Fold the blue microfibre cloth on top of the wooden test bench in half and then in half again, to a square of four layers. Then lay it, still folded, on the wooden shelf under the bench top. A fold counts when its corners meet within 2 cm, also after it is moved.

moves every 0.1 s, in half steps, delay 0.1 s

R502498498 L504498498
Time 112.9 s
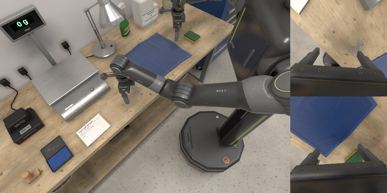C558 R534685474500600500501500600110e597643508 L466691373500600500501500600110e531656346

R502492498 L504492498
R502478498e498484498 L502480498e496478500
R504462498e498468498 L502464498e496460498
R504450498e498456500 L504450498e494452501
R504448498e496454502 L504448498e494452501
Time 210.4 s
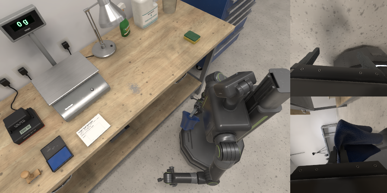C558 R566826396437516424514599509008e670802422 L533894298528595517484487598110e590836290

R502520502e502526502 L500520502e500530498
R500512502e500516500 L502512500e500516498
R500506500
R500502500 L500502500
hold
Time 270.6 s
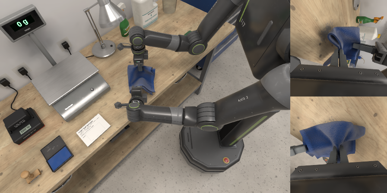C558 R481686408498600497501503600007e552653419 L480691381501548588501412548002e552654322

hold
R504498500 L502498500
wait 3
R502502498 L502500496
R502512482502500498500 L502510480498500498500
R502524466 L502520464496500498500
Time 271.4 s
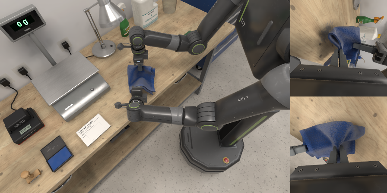C558 R481687408498600497501503600007e552653417 L480691380501548588501412548002e551654320

R502530460504500498500 L501526458496500500500
R502532462 L501530458494500501500
R500534466502500500500 L502530462494500501500
R501536470504500500500 L502530466492500501500
R501538472 L501532472492500501500
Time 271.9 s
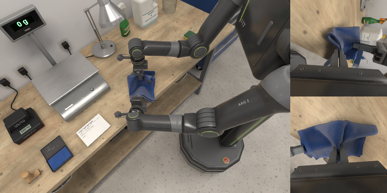C558 R481698397500600499501501600007e552652410 L480700368501553585500415553002e550654314

R501540474 L501532474492500499500
R502544478 L501532474492498499500
R502542484 L504528477494498501500
R505524491 L505516487496500500500
R504506500 L504504498
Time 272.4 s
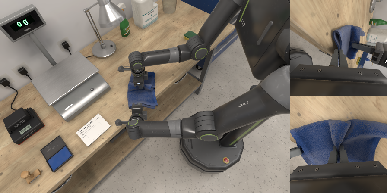C558 R480708391500600500501500600007e552651407 L479708362501557582500418557002e549653312

R504500502
L502498502
hold
R502500502502500500500
hold
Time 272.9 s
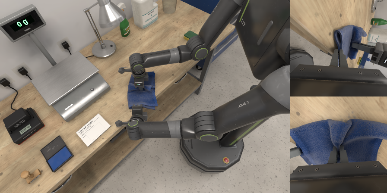C558 R481708391500600500501500600007e552651407 L479708362501558582500418558002e548653312

hold
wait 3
R501504494 L503498494
R499508490 L502500486500500502540
R501506492 L501500490500500502540
L502498496500500500540
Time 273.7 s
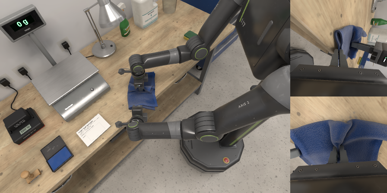C558 R480709390500600500501500600007e552650406 L479709360500557582500418557006e548653311

L502496502500500500540
hold
hold
hold
R498504498 L503516492498500498500
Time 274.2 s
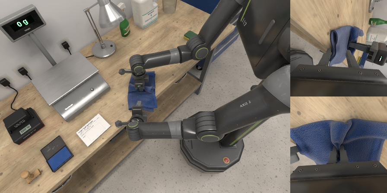C558 R481709390500600500501500600007e551650407 L479706361500556583501417556043e548652311

L503514490
L504508477
L506502461
L510498445
L512488444
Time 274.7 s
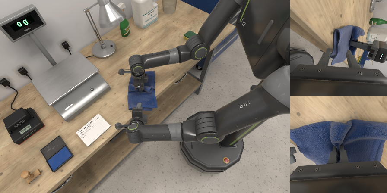C558 R480710390500600500501500600007e551650406 L479707356501557582501418557046e550653306

L514488444
R504500502 L513488450
R504500502500498500500 L507492471
hold
hold
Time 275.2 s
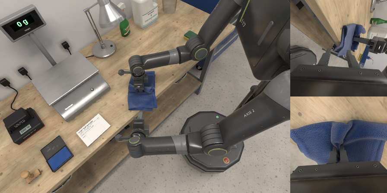C558 R480709390500600500500500600007e552650406 L482705344501557582501418557046e552654300

hold
hold
hold
hold
R502502502
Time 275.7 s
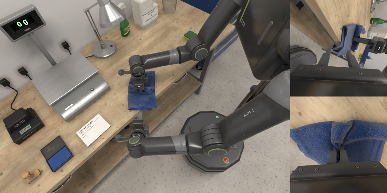C558 R480709390500600500500500600007e552650406 L482705344501557582501418557046e552654300

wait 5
R504502504
hold
hold
R504504502
R504504502500500500515
hold
hold
hold
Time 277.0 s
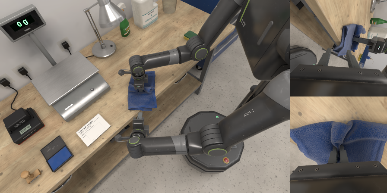C558 R480710390500600500500500600008e552650406 L482705344501557582501418557046e552654300

hold
hold
R502498502500500500518
R502500502 L504498502
R502502502
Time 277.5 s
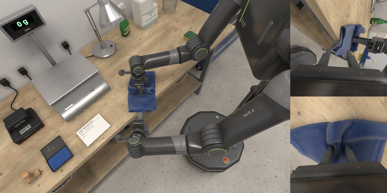C558 R480710390500600500500500600040e552650406 L482705344501557582501418557046e552654300

R502502502
R502502502500500500518
hold
hold
hold
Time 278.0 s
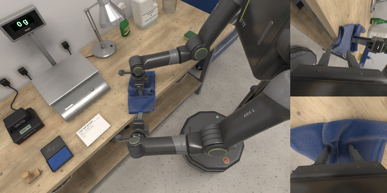C558 R480710390500600500500500600058e552650407 L482705344501557582501418557046e552654300

hold
hold
hold
hold
hold
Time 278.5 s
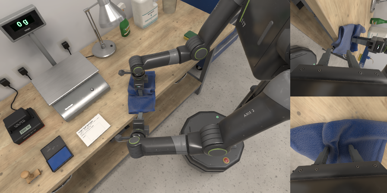C558 R480710390500600500500500600058e552650407 L482705344501557582501418557046e552654300

hold
hold
hold
hold
hold
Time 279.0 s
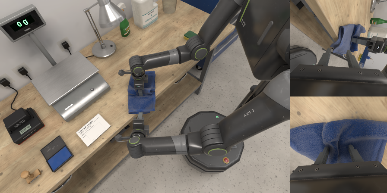C558 R480710390500600500500500600058e552650407 L482705344501557582501418557046e552654300

hold
hold
hold
hold
hold
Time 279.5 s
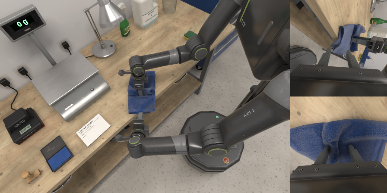C558 R480710390500600500500500600058e552650407 L482705344501557582501418557046e552654300

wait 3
R502502502498500500500
R502504502492502501500
R502504502490502501500
hold
R502502504500500500514
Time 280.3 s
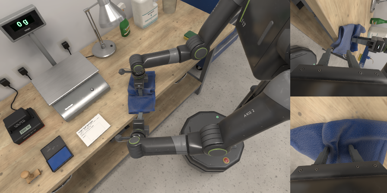C558 R480710390500600495501505600058e552651408 L482705344501557582501418557046e552654300

R503502506
R503504508500500500528
R503504512
R503504514502500500538
R503504514
